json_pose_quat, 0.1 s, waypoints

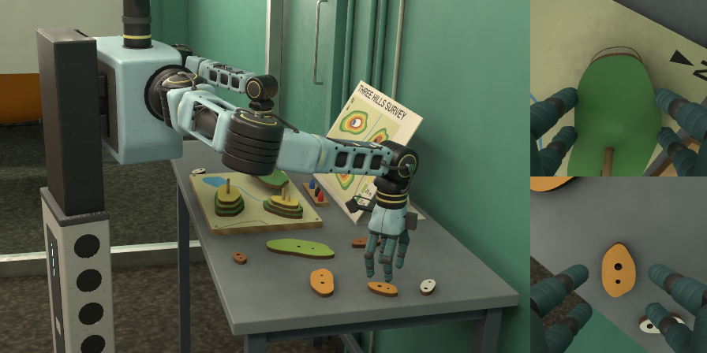R 381 -518 877, 0 0 -100, 83 55 0, 46, tips 19 -31 132, 19 31 131, -19 31 131, -19 -31 131. L 433 115 875, 0 -7 -100, 99 17 -1, 57, tips 19 35 130, 19 -38 131, -19 -44 131, -19 41 131. Base. Camera -439 -1538 1521, 44 83 -34, 89 -46 3
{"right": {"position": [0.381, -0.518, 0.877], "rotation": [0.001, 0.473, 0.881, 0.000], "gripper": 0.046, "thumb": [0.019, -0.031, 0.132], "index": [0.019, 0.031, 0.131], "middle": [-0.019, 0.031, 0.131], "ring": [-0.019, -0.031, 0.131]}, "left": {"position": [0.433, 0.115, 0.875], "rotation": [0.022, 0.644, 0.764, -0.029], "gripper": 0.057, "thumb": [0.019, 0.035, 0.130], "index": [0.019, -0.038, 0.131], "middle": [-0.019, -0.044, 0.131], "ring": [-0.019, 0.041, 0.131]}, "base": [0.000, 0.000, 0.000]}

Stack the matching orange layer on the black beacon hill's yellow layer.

{"right": {"position": [0.381, -0.519, 0.877], "rotation": [0.000, 0.478, 0.879, 0.001], "gripper": 0.048, "index": [0.019, 0.032, 0.131], "middle": [-0.019, 0.032, 0.131], "ring": [-0.019, -0.032, 0.131]}, "left": {"position": [0.433, 0.114, 0.852], "rotation": [0.018, 0.644, 0.764, -0.024], "gripper": 0.043, "thumb": [0.018, 0.006, 0.123], "index": [0.021, 0.007, 0.115], "middle": [-0.017, 0.003, 0.117], "ring": [-0.017, -0.004, 0.117]}}
